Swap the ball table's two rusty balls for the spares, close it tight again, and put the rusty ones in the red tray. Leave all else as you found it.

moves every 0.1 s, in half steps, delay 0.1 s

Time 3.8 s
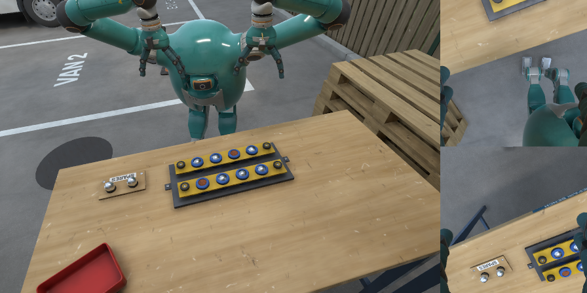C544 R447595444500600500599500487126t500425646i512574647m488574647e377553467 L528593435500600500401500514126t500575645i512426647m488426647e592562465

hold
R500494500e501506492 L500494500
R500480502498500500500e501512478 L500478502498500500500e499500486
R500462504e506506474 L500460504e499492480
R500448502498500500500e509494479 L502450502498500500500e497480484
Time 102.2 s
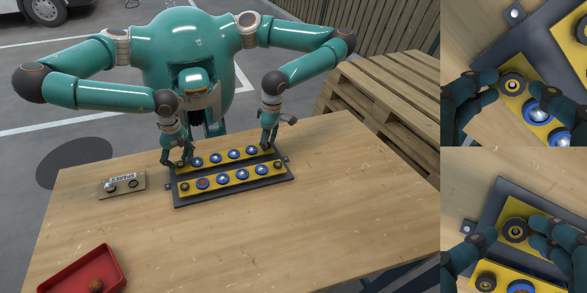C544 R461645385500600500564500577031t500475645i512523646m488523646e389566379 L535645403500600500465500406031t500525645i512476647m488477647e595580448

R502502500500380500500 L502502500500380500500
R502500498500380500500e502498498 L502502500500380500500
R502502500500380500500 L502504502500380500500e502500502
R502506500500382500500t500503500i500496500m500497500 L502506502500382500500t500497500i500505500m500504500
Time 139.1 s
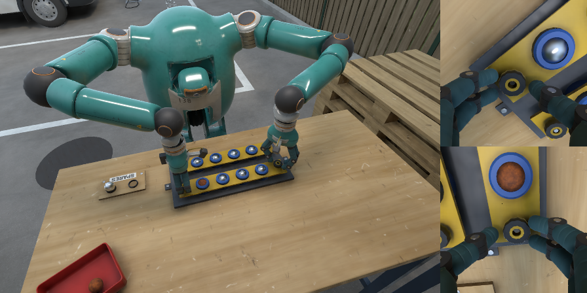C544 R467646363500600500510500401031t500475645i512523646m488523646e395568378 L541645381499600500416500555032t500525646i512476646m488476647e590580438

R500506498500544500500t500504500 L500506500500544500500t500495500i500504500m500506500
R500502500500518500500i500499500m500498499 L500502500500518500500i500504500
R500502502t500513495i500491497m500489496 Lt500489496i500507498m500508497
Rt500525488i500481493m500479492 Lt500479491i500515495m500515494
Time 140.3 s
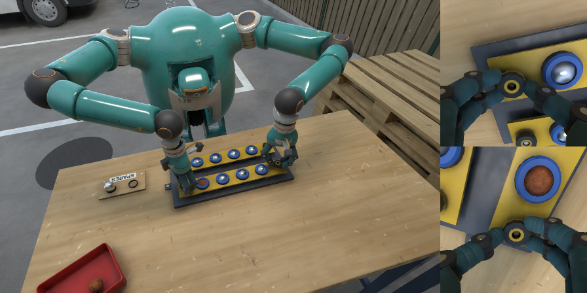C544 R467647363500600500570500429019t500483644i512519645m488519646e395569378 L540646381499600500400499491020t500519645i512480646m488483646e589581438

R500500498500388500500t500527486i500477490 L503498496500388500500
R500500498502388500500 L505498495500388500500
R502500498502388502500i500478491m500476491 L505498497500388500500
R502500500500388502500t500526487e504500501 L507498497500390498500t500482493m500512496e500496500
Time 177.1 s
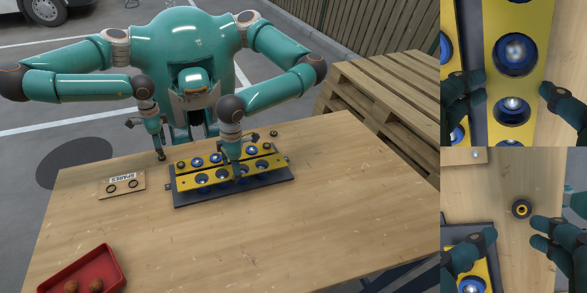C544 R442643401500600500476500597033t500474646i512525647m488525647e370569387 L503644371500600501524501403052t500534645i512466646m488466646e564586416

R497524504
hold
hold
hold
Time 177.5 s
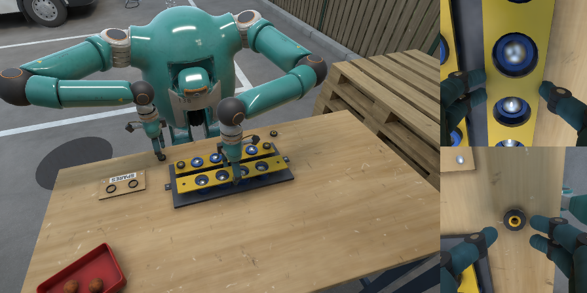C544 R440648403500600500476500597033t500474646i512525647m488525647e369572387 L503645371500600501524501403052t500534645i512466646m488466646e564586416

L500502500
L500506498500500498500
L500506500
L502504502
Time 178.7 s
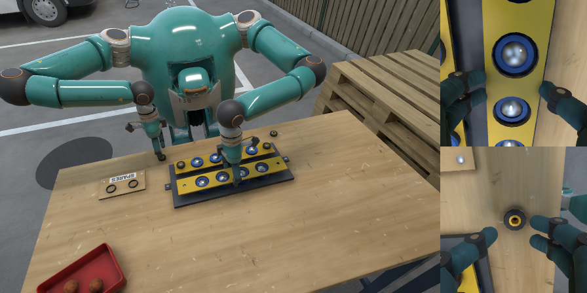C544 R440648403500600500476500597033t500474646i512525647m488525647e369572387 L503646371500600501524501403052t500534645i512466646m488466646e563587416

L500502502
L500502502
hold
hold
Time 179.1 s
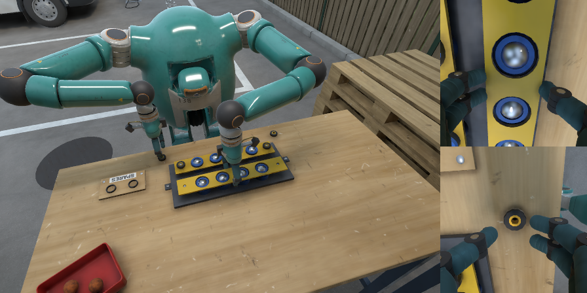C544 R440648403500600500476500597033t500474646i512525647m488525647e369572387 L503647371500600501524501403052t500534645i512466646m488466646e563587416

hold
L500500500
hold
L500502500
hold
L500502502
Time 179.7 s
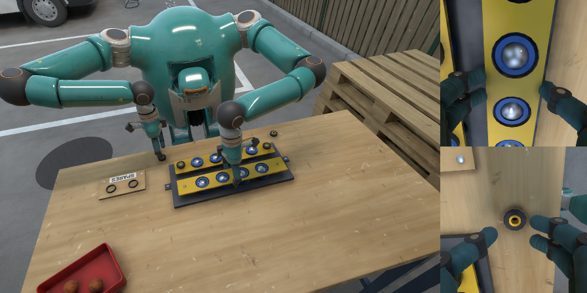C544 R440648403500600500476500597033t500474646i512525647m488525647e369572387 L503647371500600501524501403052t500534645i512466646m488466646e563587416

hold
hold
L498502500
L500506500
L500510500t500477494i500518496m500518496
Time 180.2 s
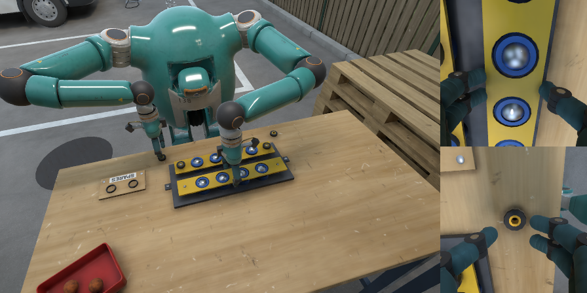C544 R440648403500600500476500597033t500474646i512525647m488525647e369572387 L503648371500600501524501403052t500534645i512466646m488466646e563588416

L500510498t500492499i500506499m500506499
L500508500t500501500i500499500m500499500
Lt500502500i500498500m500498500
Lt500503500i500497500m500497500
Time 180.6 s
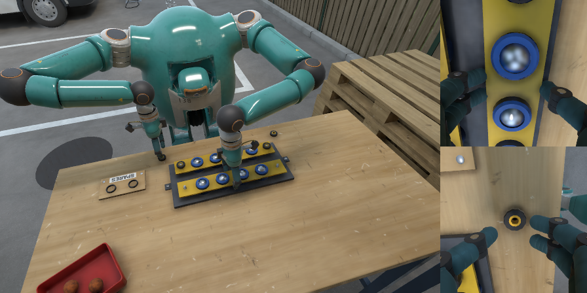C544 R440648403500600500476500597033t500474646i512525647m488525647e369572387 L503650371500600501524501403054t500536645i512465646m488465646e563589416

Lt500503500i500496500m500496500
Li500497500m500497500
L500496500t500502500
L500480500
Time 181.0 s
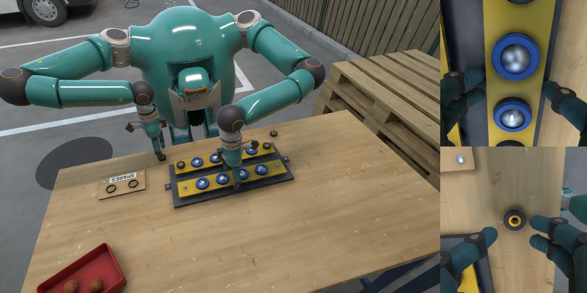C544 R440648403500600500476500597033t500474646i512525647m488525647e369572387 L503650371500600501524501403062t500540645i512461646m488461646e563589416

L502462500t500496500i500504501m500504501
L507452508t500488500i500512501m500512501
L514454519t500488500
L530470541t500496500i500503500m500503500
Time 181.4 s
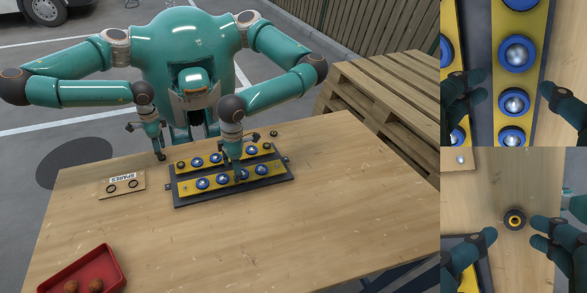C544 R440648403500600500476500597033t500474646i512525647m488525647e369572387 L504642372500600501524501403049t500533646i512467647m488467647e564585416

L548488565500500500500t500490498i500508498m500508498
L560498582t500497500i500504500m500504500
L569502592t500489497i500509498m500509498
L570502594t500478492i500518495m500518495
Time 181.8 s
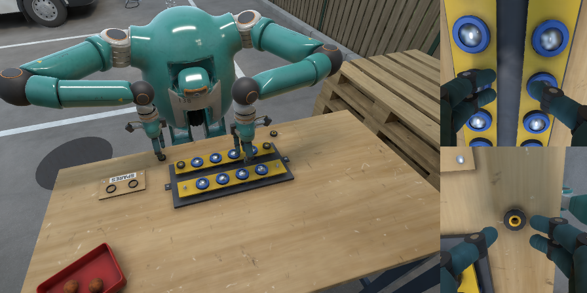C544 R440648403500600500476500597033t500474646i512525647m488525647e369572387 L515639387500600500524500403034t500525645i512474646m488474646e577583425

L570502594t500502501i500500501m500500501
L570502596t500508503i500495502m500495502
L570502596
L570500594500500500500
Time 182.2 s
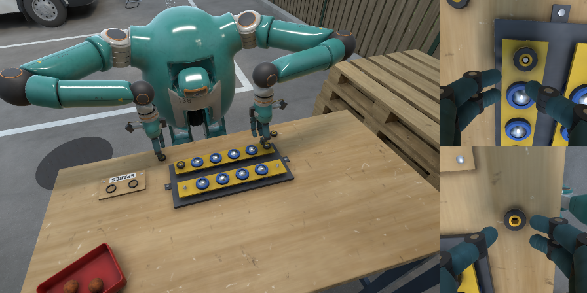C544 R440648403500600500476500597033t500474646i512525647m488525647e369572387 L531640408500600500524500403028t500523645i512478646m488478646e593580444

L567502590
L554510575
L541520556
L524530532
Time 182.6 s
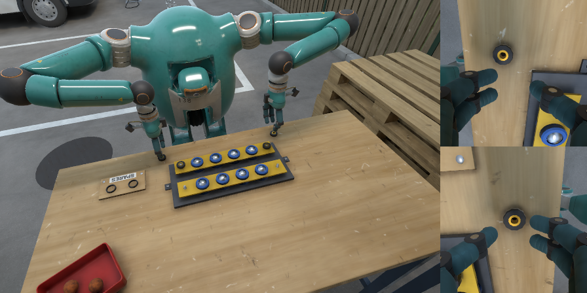C544 R440648403500600500476500597033t500474646i512525647m488525647e369572387 L544641425500600499524499403033t500526645i512475647m488475647e603573469

L511534515
L503524505
hold
hold
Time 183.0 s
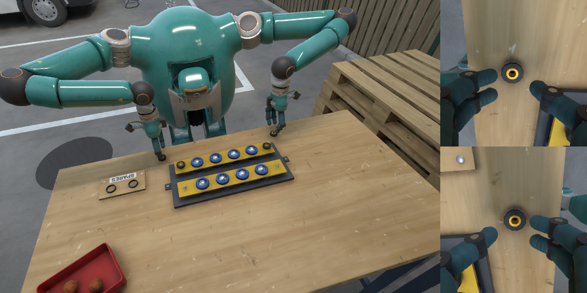C544 R440648403500600500476500597033t500474646i512525647m488525647e369572387 L547647428500600500524500403033t500526645i512475647m488475647e604573474

hold
R500516500 L502516498500502500500
R500532500 L502532498
R500538500 L500540500e500516492
R500534498t500505500i500495500m500495500 L500536500t500496500i500504500m500504500
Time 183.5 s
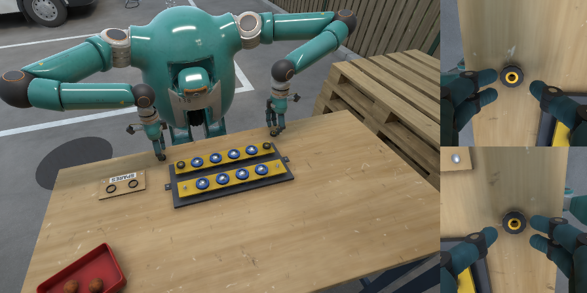C544 R440651403500600500476500597033t500474646i512525647m488525647e369574387 L547650428500600500523500403033t500526645i512475647m488475647e604575474

R500524498 L500522500t500495500i500505500m500505500
Rt500505500i500495500m500495500 Lt500495500i500505500m500505500
R500502500t500504499i500497499m500497499 L500502500t500498500i500502500m500502500
Rt500515494i500488496m500488496 Lt500490497i500507498m500508498
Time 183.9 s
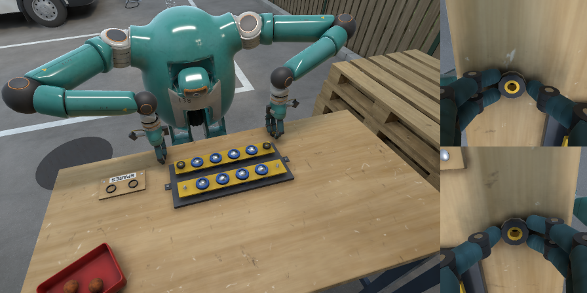C544 R440656402500600500476500597025t500478646i512521647m488521647e370578386 L547656428500600500524500403026t500522645i512479647m488479647e604577473

Rt500526488i500480492m500481492 Lt500478491i500517494m500517494
Rt500527487i500479492m500480492 Lt500470485i500523490m500523490
R500496500t500524489i500479492 L500496500t500475488i500520492m500520492
R500478500t500522489m500482493 L500478500t500477489
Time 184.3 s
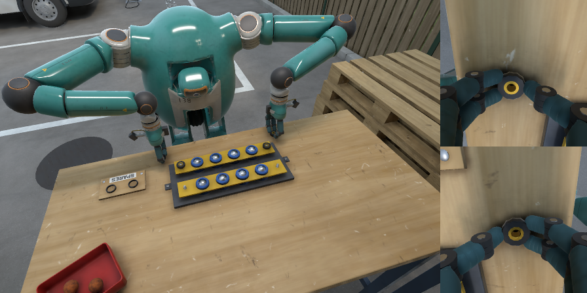C544 R440656402500600500476500597019t500482644i512520646m488518646e370578386 L547656428500600500524500403020t500518645i512481646m488481646e604577473

R500456500t500521490i500480493m500483494 L500458498t500479491i500518494m500519493
R503436495i500481493m500484494 L499438494t500480491i500517494m500518493
R512430484500496500500t500520491 L499428484500494500500
R529448461502472500500 L498446463500460500500t500481492i500516494m500517494
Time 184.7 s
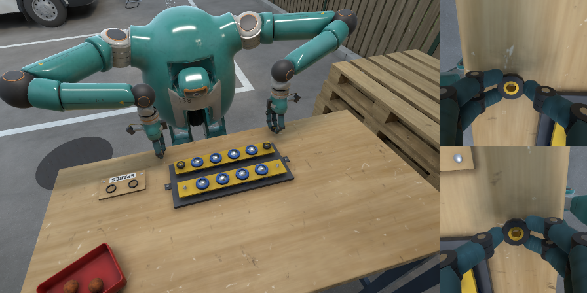C544 R441648402500600500476500597019t500482644i512520646m488518646e369572387 L547647428500600500523500403020t500518645i512481646m488481646e604572474

R544472436502448500500i500482493m500485494 L496472442500424500500t500482492
R559490414502432500500t500519491 L492490421500404500500m500516494
R568496402500426500500t500519492m500485495e563502472 L491496408500396500500e481524425
R570498398500422500500e569504474 L492500404500392500500t500483493i500515495e477520426
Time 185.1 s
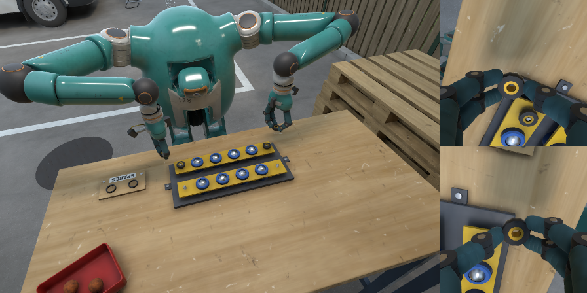C544 R449640389500600501446499584019t500482644i512520646m488518646e376569384 L546639416500600500566500425020t500518645i512481646m488481646e602573465

R570498400498424500500e570508476 L492500404498390500500
R559500414498434498500e563512483 L489500406498390500500
R547506434500446498500e550512488 L491500408498394500500
R527514459498468500500t500518492i500483494m500486495 L493500419498404500500
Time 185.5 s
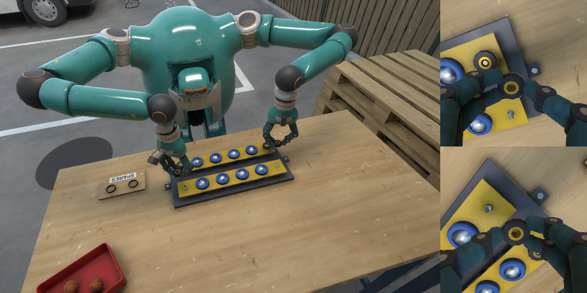C544 R464640368500600501410499544020t500482645i512520646m488518646e390570379 L543639395500600500600500496020t500518645i512481646m488481646e596578449

R512526482498488500500 L493506435498420500500
R503520495t500517493 L494514460498450500500
L498520481498480500500
L499516494500494500500
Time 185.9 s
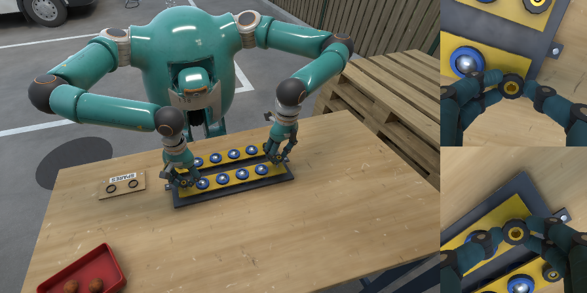C544 R468644362500600500405500530020t500482645i512520646m488518646e395573378 L541641381500600500586500551020t500518645i512481646m488481646e590581439

L500506498
hold
hold
R500502502 L500502502498502500500
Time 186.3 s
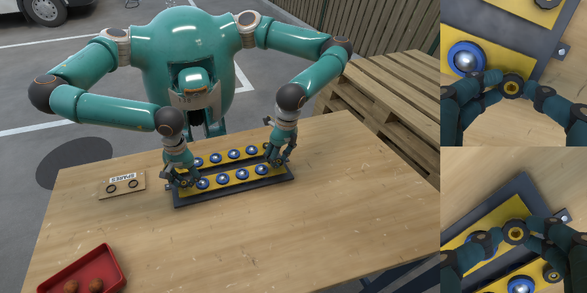C544 R468644363500600500405500531020t500482645i512520646m488518646e395573378 L542643380500600500584500554020t500518645i512481646m488481646e589582439

R500506502500498500500i500484494m500487495 L499506504
R502506502 L500506502
R502504500 L502504500
R502504500 L502504500t500484494i500514495m500515495
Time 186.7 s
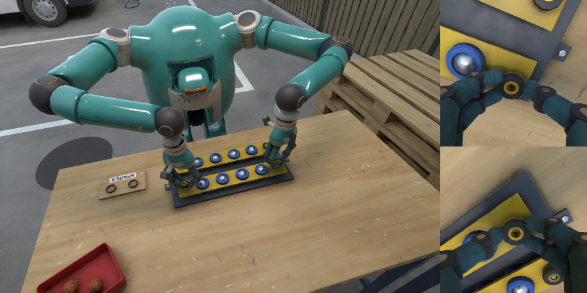C544 R468645363500600500405500530020t500482645i512520646m488518646e395573378 L541644381500600499585500553020t500518645i512481646m488481646e590583439

R500504502 L500504502
R498502502
L498502502
R498502500 L498500500m500514495
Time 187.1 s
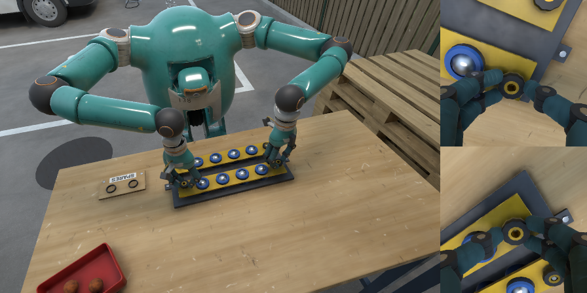C544 R468645363500600500405500530020t500482645i512520646m488518646e395574378 L541644381500600499585500553020t500519645i512481646m488481646e590583439

R498502498 L500500498t500484494i500513495
R500502498 L500502498t500485494
R502504500 L500506500i500513496m500513495
R502506500
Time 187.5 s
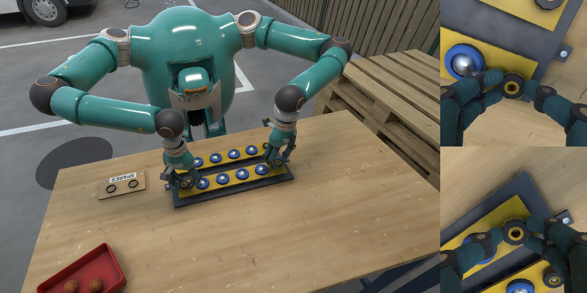C544 R468646363500600500405500530020t500482645i512520646m488518646e395574378 L541645381500600499585500553021t500519645i512482646m488481646e590583439

R500506500 L500506500
R500504500 L500504500
hold
hold
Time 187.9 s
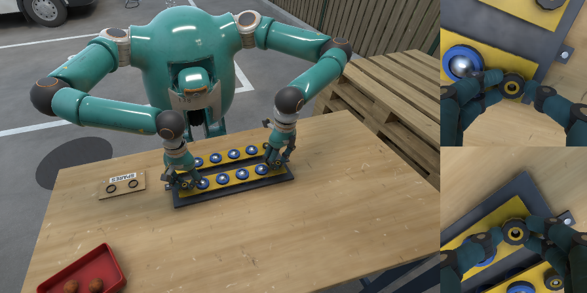C544 R468647363500600500405500530020t500482645i512519646m488518646e395575378 L541646381500600499585500553021t500519645i512481646m488481646e590584439

R500502500500550500500 L502502500500550500500
R500502500500600500500 L502502500500600500500
R498502500500618500500e500498500 L502502498502618500500
R498502500500620500500 L500502498502620498500
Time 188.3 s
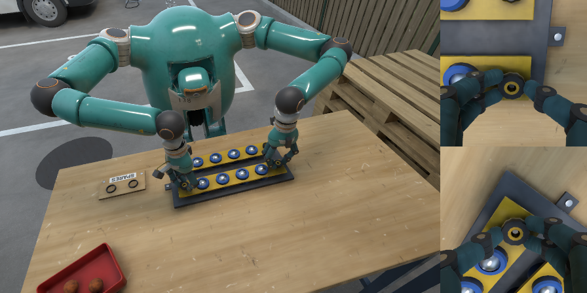C544 R468647363500600500428500570020t500481645i512519646m488517646e395575378 L541646381500600499600500509021t500519645i512481646m488481646e590584439

R498502500500622500500 L500502500500620500500
R498502500500620500500t500519492i500484494e498498500 L500502500500620500500
R498502502500620500500 L500502500500620500500
R498502502500622500500 L500502500500620500500
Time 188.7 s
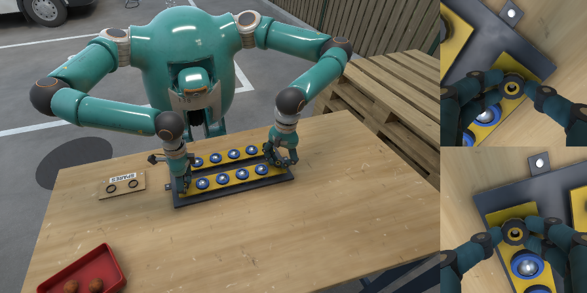C544 R467647362500600500509500600020t500481645i512519646m488517646e395575378 L541646380500600500569500428020t500519645i512482646m488481646e590583439

R497502504500622500500 L500502500500620500500e500490498
R497502504500620500500e500496500 L500502500500620500500
R499502504500620500500 L500502500500622500500
R499502504500620500500 L500502500500622500500
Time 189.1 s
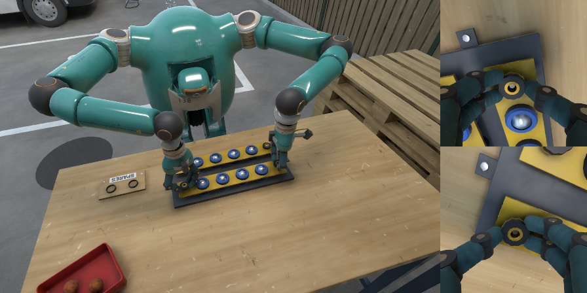C544 R467647362501600500584500554020t500481645i512519646m488517646e394574378 L541646380499600500487500401021t500519645i512482646m488482646e589582438

R499502504500620500500 L500502502500620500500
R501502506500620500500e502496500 L500502502500620500500
R501502506500620500500 L502502502500620500500
R501502504500620500500 L502502502500620500500
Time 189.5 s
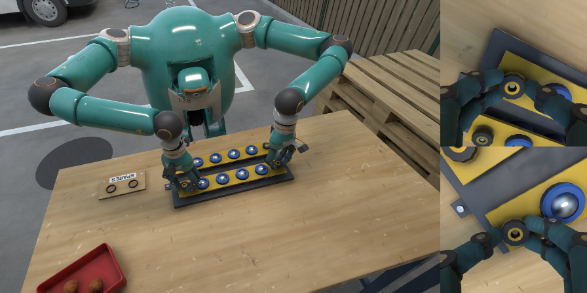C544 R467647362500600500595500469020t500481645i512519646m488517646e394574378 L541646380500600501414500449021t500519645i512482646m488482646e589581438

R503502505500620500500 L502502502500620500500t500483493m500513496
R503502505500620500500e502496498 L502502502500620500500
R503502505500622500500 L502502502500620500500
R504502503500622500500 L502502502500620500500
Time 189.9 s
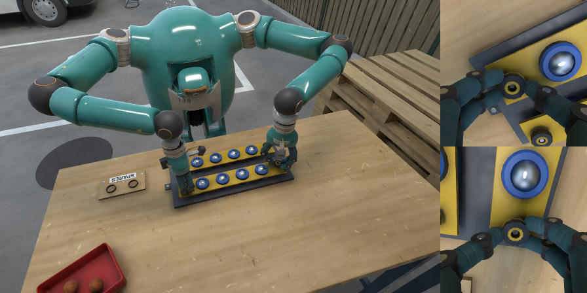C544 R467647363500600500535500406020t500481645i512519646m488518646e394574378 L541646380500600500406500535020t500519645i512482646m488482646e589581438

R504502503500620500500 L502502502500622500500
R504502501498620500500e504496501 L504502501500622500500e502492502
R504502501498620500500 L504502501500620500500
R504502501500620500500t500515494i500487496m500489497 L504502501500620500500t500488496i500509497m500509497
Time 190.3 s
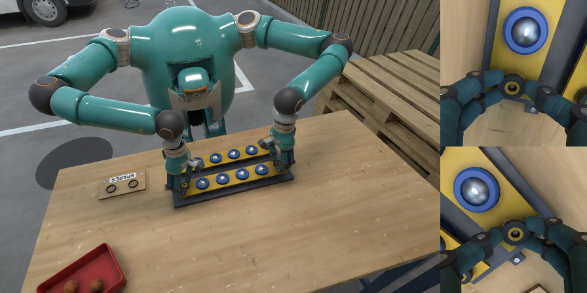C544 R467647363500600499448499414020t500481645i512519646m488518646e395574378 L541646381500600500469500595020t500519645i512482646m488482646e589580438

R504502499500620500500t500505498i500495499m500496499e504498499 L504502501502620500500t500496499i500503499m500503499
R502502498500614500500t500499500i500501500m500501500 L502502500502612500500t500501500i500499500m500499500
R502502500500572500500t500498500i500502500m500502500 L502502500500570500500t500502500i500498500m500498500
Rt500497500i500503500m500503500 L502502500500526500500t500503500i500497500m500497500
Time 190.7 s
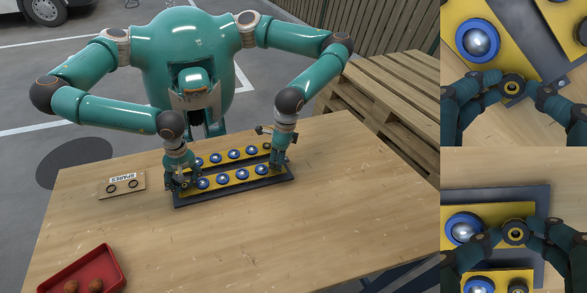C544 R468647363500600500402500481023t500480645i512521646m488519646e396573377 L541646381500600500549500587024t500521645i512480647m488480646e590580438

Lt500503500m500497500
hold
R500498500500492500500 L498500500500492500500i500499500
R500494500500450500500 L498496500500450500500
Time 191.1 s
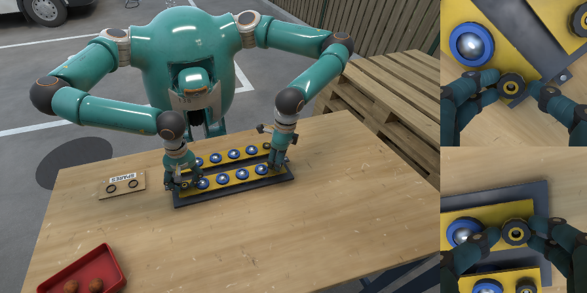C544 R468647363500600500401500484028t500478645i512523646m488521646e396574377 L541646381500600500553500585029t500524645i512477647m488477646e590580439

R500490500500406500500 L500492500498406500500
R500492502500384498500t500499500e496492501 L500492500500384498500i500499500
R498494502500380498500t500498500m500501500 L498494500500380500500t500501500m500499500
R498496500500380500500 L496496499500380500500e498494498
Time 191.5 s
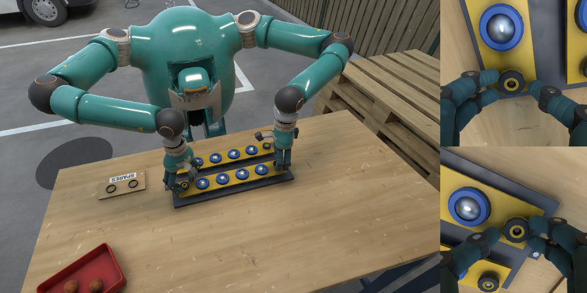C544 R468646363500600500434500425029t500477645i512524646m488522646e395573378 L541645381501600500487500599030t500524645i512477647m488477646e590580438

R498500500502380500500t500499500 L498500500500380500500
R498500500502380500500m500501500 L498500498500380500500
R498500500500380500500e498498500 L498502498500380500500
R498500500500380500500 L500500498500380500500
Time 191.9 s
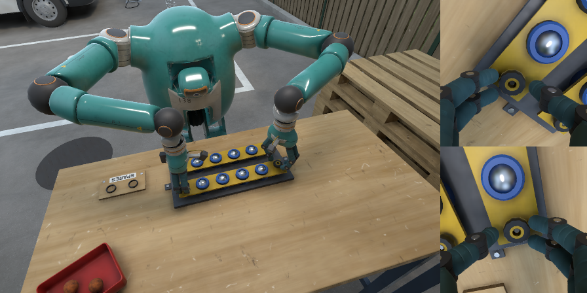C544 R467645363500600500517500401030t500476645i512524646m488523646e394574378 L541644381500600501414500552032t500525645i512476647m488476647e589579438

R498500500500380500500t500499500m500501500 L500500498500378500500
R498500498500380500500 L500500498500378500500
R496502497502380500500e500498500 L500502498500380500500
R498502498502380500500 L500502498500380498500
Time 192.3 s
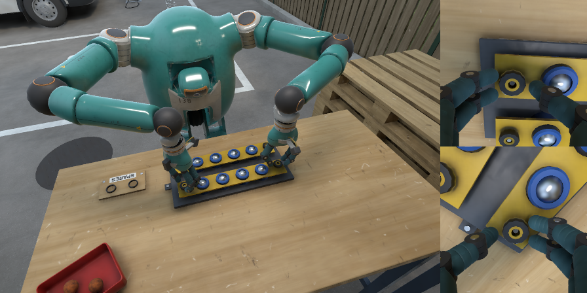C544 R467645363500600500588500452031t500475645i512524646m488524646e394574378 L541644380499600501406500465032t500525645i512476647m488476647e589581438

R500500498500380500500 L502500498500380498500e498496500
R500500498500380500500 L502500498500380500500
R500500498500380500500 L502498498498380500500
R500502498502382500500 L502502500500380500500
